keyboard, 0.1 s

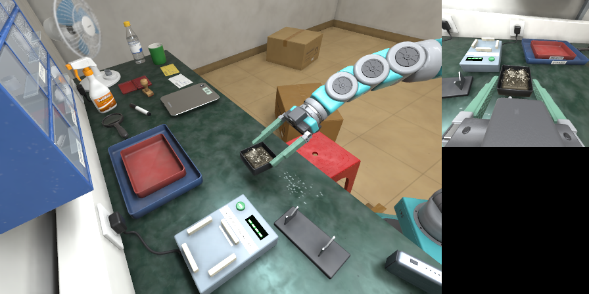R 76 424 397, -80 46 -38, -43 0 90, 75. Camera 511, -7 71 71, 100 10 0

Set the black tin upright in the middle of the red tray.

> a23 w3 e2 x10
